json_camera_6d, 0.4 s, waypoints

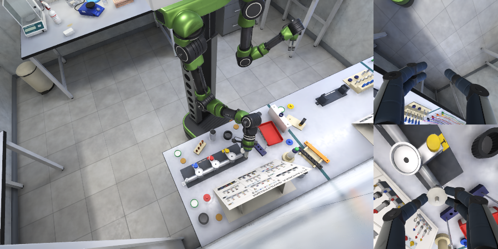R 334 152 1174, 8 48 87, 11 -87 47, 29, tips 0 -23 144, 12 24 146, -12 24 146. L 745 -558 1438, 29 41 86, 29 -90 33, 34, tips 0 26 145, 12 -25 146, -12 -25 146. Base. Camera 1218, -10 -48 -87
{"right": {"position": [0.334, 0.152, 1.174], "rotation": [-0.991, -0.054, 0.123, 0.107, -0.874, 0.475], "gripper": 0.029, "thumb": [0.000, -0.023, 0.144], "index": [0.012, 0.024, 0.146], "middle": [-0.012, 0.024, 0.146]}, "left": {"position": [0.745, -0.558, 1.438], "rotation": [-0.912, -0.148, 0.383, 0.286, -0.898, 0.333], "gripper": 0.034, "thumb": [0.000, 0.026, 0.145], "index": [0.012, -0.025, 0.146], "middle": [-0.012, -0.025, 0.146]}, "base": [0.000, 0.000, 0.000]}

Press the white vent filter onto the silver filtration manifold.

{"right": {"position": [0.334, 0.160, 1.191], "rotation": [-0.991, -0.057, 0.118, 0.107, -0.875, 0.473], "gripper": 0.015, "thumb": [0.000, 0.010, 0.127], "index": [0.012, -0.005, 0.135], "middle": [-0.012, -0.006, 0.134]}, "left": {"position": [0.744, -0.558, 1.438], "rotation": [-0.912, -0.148, 0.383, 0.286, -0.899, 0.332], "gripper": 0.034, "thumb": [0.000, 0.026, 0.145], "index": [0.012, -0.026, 0.146], "middle": [-0.012, -0.025, 0.146]}, "base": [0.000, 0.000, 0.000]}
